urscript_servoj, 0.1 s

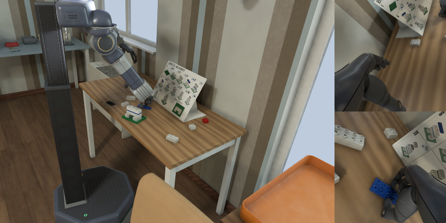R joints -6 36 -85 62 8 -42 52, 400 158 1, 0 1 -100, 76 65 1, 16, tips 17 24 107, 17 66 108, 6 44 66, -10 40 58, -21 40 53. L joints 54 51 20 53 22 -108 -94, 400 583 202, 0 0 -100, -83 56 0, 96, tips 15 12 123, 21 -106 124, 4 -106 125, -13 -107 122, -28 -104 102. Torso joints 656. Base. Camera -90 -1272 765, 37 80 -46, 92 -39 6
servoj([-0.1076, 0.6305, -1.4764, 1.0791, 0.1412, -0.7386, 0.9046]) # right
rq_move(214) # right
set_thumb([0.017, 0.024, 0.107]) # right
set_index([0.017, 0.066, 0.108]) # right
set_middle([0.006, 0.044, 0.066]) # right
set_ring([-0.010, 0.040, 0.058]) # right
set_little([-0.021, 0.040, 0.053]) # right
servoj([0.9384, 0.8895, 0.3440, 0.9176, 0.3904, -1.8763, -1.6441]) # left
rq_move(0) # left
set_thumb([0.015, 0.012, 0.123]) # left
set_index([0.021, -0.106, 0.124]) # left
set_middle([0.004, -0.106, 0.125]) # left
set_ring([-0.013, -0.107, 0.122]) # left
set_little([-0.028, -0.104, 0.102]) # left
set_torso([0.656])
set_base([0.000, 0.000, 0.0000])

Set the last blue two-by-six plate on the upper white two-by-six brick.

servoj([-0.0865, 0.6372, -1.4770, 1.1259, 0.1530, -0.7765, 0.8878]) # right
rq_move(253) # right
set_thumb([0.017, 0.030, 0.105]) # right
set_index([0.019, 0.056, 0.104]) # right
set_middle([0.006, 0.044, 0.064]) # right
set_ring([-0.010, 0.041, 0.056]) # right
set_little([-0.021, 0.040, 0.052]) # right
servoj([0.9383, 0.8891, 0.3441, 0.9191, 0.3905, -1.8772, -1.6438]) # left
